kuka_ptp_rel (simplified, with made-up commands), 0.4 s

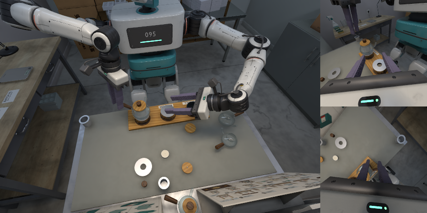R joints 133 35 -116 112 -66 84 121, 412 -174 183, 11 -14 -98, -81 -59 0, 31. L joints 85 41 -91 82 -28 77 -89, 425 48 144, -43 -79 -44, -88 48 0, 66. Torso joints 226. Base. Camera 815 -30 648, -61 5 -79, 13 99 -4

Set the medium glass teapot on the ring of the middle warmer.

R: PTP_REL {A1 0.62, A2 7.74, A3 -0.95, A4 6.29, A5 -8.47, A6 -0.34, A7 -15.58}
L: PTP_REL {A1 5.45, A2 1.99, A3 -2.08, A4 -4.47, A5 -7.99, A6 11.11, A7 -3.39}
SET_torso({t1 3.4})
